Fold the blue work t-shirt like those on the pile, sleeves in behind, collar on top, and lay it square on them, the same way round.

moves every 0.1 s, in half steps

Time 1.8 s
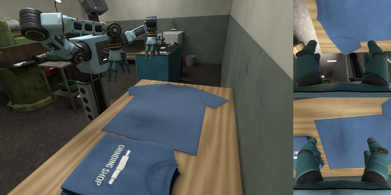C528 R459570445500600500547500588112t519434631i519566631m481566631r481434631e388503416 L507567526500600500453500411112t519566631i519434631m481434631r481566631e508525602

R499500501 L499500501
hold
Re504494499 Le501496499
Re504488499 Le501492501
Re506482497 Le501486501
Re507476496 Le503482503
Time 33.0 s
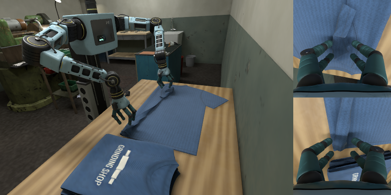C528 R465618407517598493590481460042t519471631i519529631m481529631r481471631e389526404 L528617505517598493410519540042t519529631i519471631m481471631r481529631e515522574

R487546507499500499500 L486546508
R489542506 L490546507
R493536504 L493540504
R494530503 L494532503
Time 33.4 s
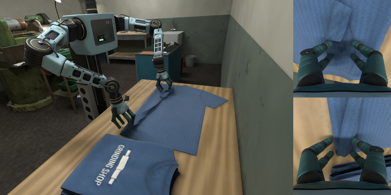C528 R463625408518598492590481460042t519471631i519529631m481529631r481471631e390528404 L526625506518598492411520540042t519529631i519471631m481471631r481529631e515526572

R497518503 L497520503
L497510503
hold
hold
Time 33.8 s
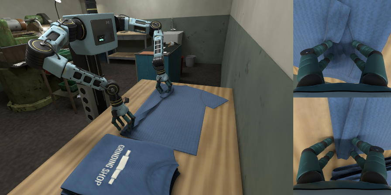C528 R463628408518598492590480460042t519471631i519529631m481529631r481471631e391529405 L526628506518598492411520540042t519529631i519471631m481471631r481529631e514527572

hold
R501498501 L508498497
R503496500 L517498494
R507496499 L524498490
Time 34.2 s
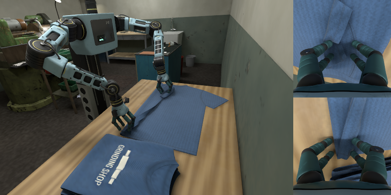C528 R464628408518598492590480460042t519471631i519529631m481529631r481471631e391529405 L527628505518598492411520540042t519529631i519471631m481471631r481529631e514528571

R508494497 L528498489
R511494497 L528498489
R513494496e516496499 L528498489
R513496496 L528500489
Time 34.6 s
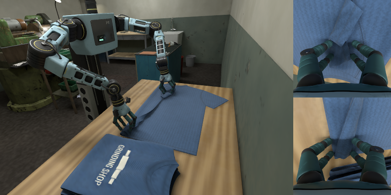C528 R466627407518598492590480460042t519471631i519529631m481529631r481471631e393529405 L532627503518598492411520540042t519529631i519471631m481471631r481529631e514528569

R516498496 L528500489
R517498494 L530500487
R520498492 L531498489
R523498492 L530498487
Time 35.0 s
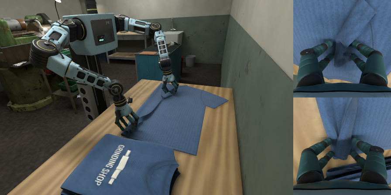C528 R468627405518598492590480460042t519471631i519529631m481529631r481471631e395529405 L537628501518598492411520540042t519529631i519471631m481471631r481529631e514529567

R524500490 L531498489
R527500490 L531498489
R528500489 L531498489
R528500489 L530498487
